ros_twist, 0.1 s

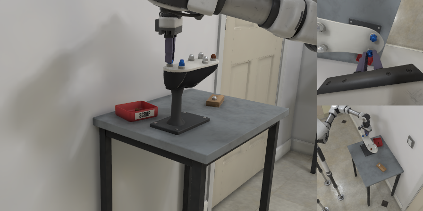R 652 -203 217, 1 -1 -100, -3 100 -1, 16. Base. Camera 369 862 392, 27 -92 -28, -96 -29 3

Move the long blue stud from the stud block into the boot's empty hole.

twist: {linear: {x: 0.002, y: -0.003, z: -0.001}, angular: {x: -0.01, y: -0.02, z: -1.92}}
gripper: {position: 0.010}
cmd_vel: {linear: {x: 0.000, y: 0.000}, angular: {z: 0.00}}
